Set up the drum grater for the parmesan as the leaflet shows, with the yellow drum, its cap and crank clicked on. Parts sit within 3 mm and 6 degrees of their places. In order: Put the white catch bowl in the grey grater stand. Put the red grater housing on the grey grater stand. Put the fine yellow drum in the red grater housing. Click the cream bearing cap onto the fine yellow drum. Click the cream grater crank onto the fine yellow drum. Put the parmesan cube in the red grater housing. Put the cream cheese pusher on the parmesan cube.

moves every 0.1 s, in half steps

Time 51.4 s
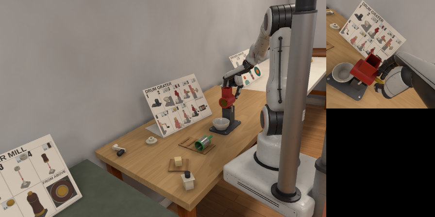C522 R589623576499600499424500565023t521545676i533590678m509588678r486558589l469556580e601516466

R506454506t500487500i500512500m500513500r500500503l500500502
R503436506503496499500t500484500i500516500m500516500r500500503l501500502
R493426505501490498500t500488500l501500502
R470420497500482500500r500499502l501500502
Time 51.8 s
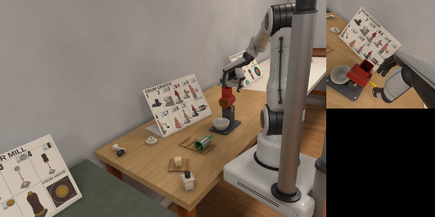C522 R589610577499600500422499563055t521529676i533605678m509605678r486558592l469556583e600515464

R448418491500476500500
R430428483498472499500l500499501
R416442475498472499500
R408462469497474501500
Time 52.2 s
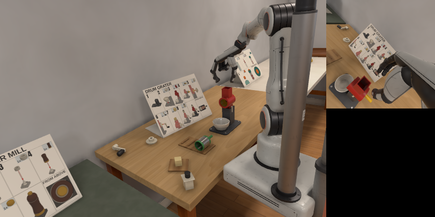C522 R575595574500600500411500546060t521526677i533607678m509607678r486557594l469556584e598515461

R404478463499476502500
R403492462499476502500
R404502460499478502500
R402512459499480502500
